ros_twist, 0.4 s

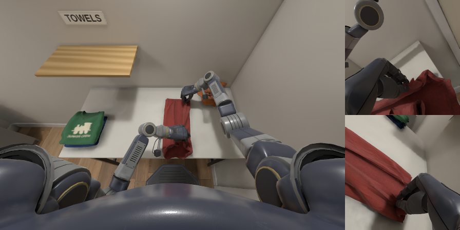R 593 -92 39, 1 6 -100, 10 99 6, 0, tips 16 40 125, 20 53 126, 4 49 126, -13 47 121, -28 49 109. L 304 -69 64, 4 -37 -93, -8 92 -37, 0, tips 15 -40 125, 23 -53 126, 5 -53 126, -13 -47 122, -27 -48 109. Base. Head 0 60. Camera 100 -1 695, 50 0 -87, 0 -100 0

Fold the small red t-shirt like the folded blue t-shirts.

right_twist: {linear: {x: 0.000, y: 0.027, z: -0.020}, angular: {x: -0.06, y: 0.01, z: 0.06}}
right_gripper: {position: 0.000}
right_thumb: {thumb_x: 0.000, thumb_y: 0.000, thumb_z: 0.000}
right_index: {index_x: 0.000, index_y: 0.000, index_z: 0.000}
right_middle: {middle_x: 0.000, middle_y: 0.000, middle_z: 0.000}
right_ring: {ring_x: 0.000, ring_y: 0.000, ring_z: 0.000}
right_little: {little_x: 0.000, little_y: 0.000, little_z: 0.000}
left_twist: {linear: {x: 0.000, y: 0.051, z: -0.040}, angular: {x: -0.14, y: 0.00, z: -0.03}}
left_gripper: {position: 0.000}
left_thumb: {thumb_x: 0.000, thumb_y: 0.000, thumb_z: 0.000}
left_index: {index_x: 0.000, index_y: 0.000, index_z: 0.000}
left_middle: {middle_x: 0.000, middle_y: 0.000, middle_z: 0.000}
left_ring: {ring_x: 0.000, ring_y: 0.000, ring_z: 0.000}
left_little: {little_x: 0.000, little_y: 0.000, little_z: 0.000}
cmd_vel: {linear: {x: 0.000, y: 0.000}, angular: {z: 0.000}}
head: {pan: 0.00, tilt: 0.00}
